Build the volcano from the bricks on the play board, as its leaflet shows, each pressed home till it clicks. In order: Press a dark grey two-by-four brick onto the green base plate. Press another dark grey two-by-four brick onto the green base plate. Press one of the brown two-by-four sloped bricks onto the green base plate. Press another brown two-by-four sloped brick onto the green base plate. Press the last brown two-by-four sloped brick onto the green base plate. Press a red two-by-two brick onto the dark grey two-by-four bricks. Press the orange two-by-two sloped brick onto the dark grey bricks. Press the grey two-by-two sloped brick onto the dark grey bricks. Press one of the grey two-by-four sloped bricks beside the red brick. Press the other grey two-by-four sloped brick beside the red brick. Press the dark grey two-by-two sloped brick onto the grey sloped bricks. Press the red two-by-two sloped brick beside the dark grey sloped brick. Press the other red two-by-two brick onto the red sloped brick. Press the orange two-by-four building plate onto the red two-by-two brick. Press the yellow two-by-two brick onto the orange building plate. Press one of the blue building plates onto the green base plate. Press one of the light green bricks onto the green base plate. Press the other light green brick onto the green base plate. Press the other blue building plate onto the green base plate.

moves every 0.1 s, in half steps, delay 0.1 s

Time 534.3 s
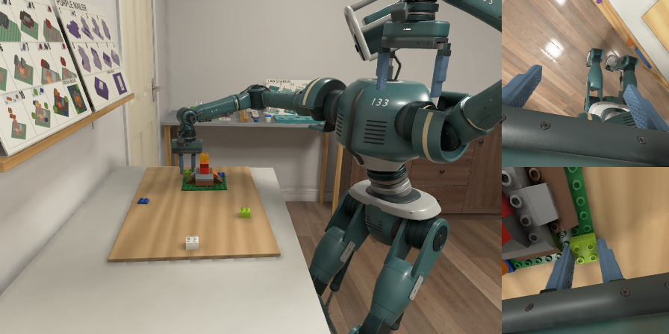C517 R443624618500600499401500489030e509555652 L575525452499600500442500582110e642505440

R502504502500498500509
hold
hold
R498490498
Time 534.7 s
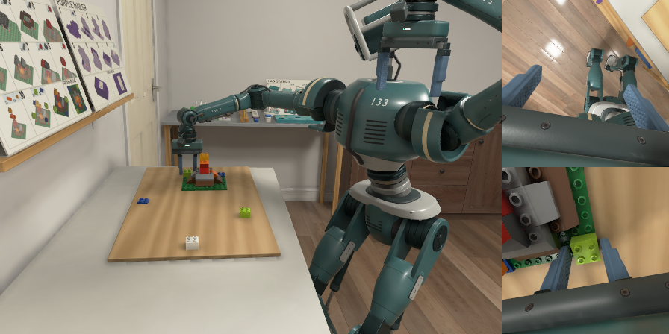C517 R444624618500600499401500488039e509555652 L575525452499600500442500582110e642505440

R498472498
R500450500
R500428500
R498416500500502500506
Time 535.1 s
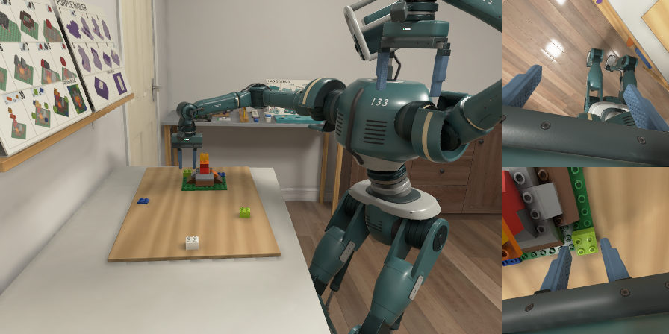C517 R443616618500600499401500488039e509554652 L575525452499600500442500582110e642505440

R498412500
R505416493500500498500
R512422479
R526440456
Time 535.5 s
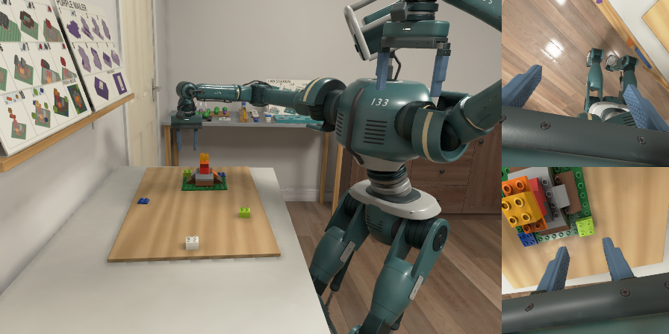C517 R444598617500600499401500489045e510552653 L575525452499600500442500582110e642505440

R544466430500502500500
R558488407500504500500
R567498395
R571508391500504498500
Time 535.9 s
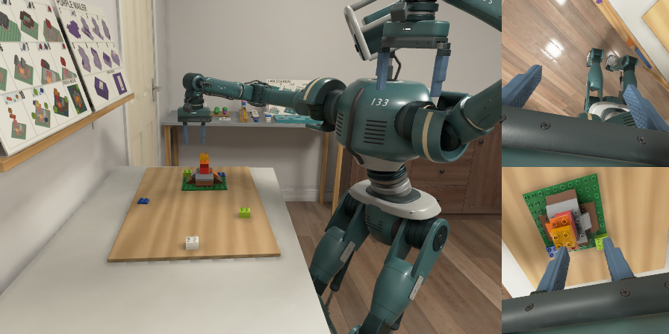C517 R454591601500600500400499490045e508552652 L575525452499600500442500582110e642505440

R572518388e470510473
R572532388498502498500e467514466
R570542389498504498500e461520455
R572550388
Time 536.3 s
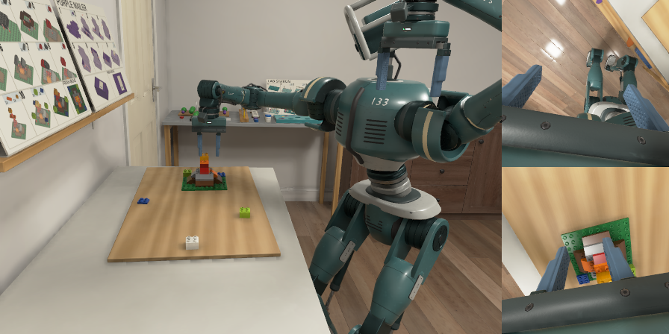C517 R469596578500600500400500492045e503555646 L575525452499600500442500582110e642505440

R572552388500502498500
R574552390500504500500
R573552390
R569550393498502498500
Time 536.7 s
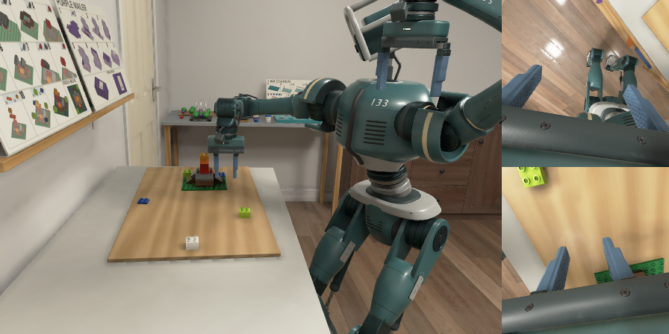C517 R485607555500600500400500495045e493562631 L575525452499600500442500582110e642505440

R566550400500502498500
R552540421500504500500
R534528446
R519516472
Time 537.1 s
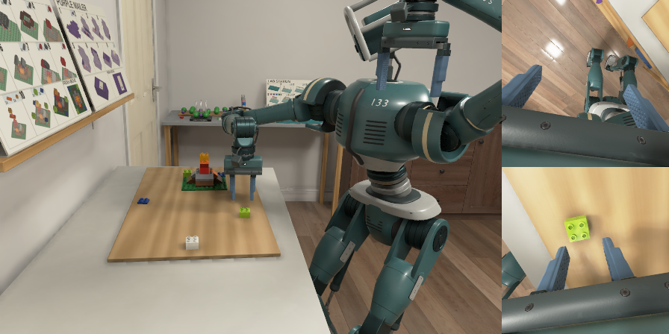C517 R498617534500600500400500497045e487572607 L575525452499600500442500582110e642505440

hold
R502502498
hold
hold
R498510498500502500500
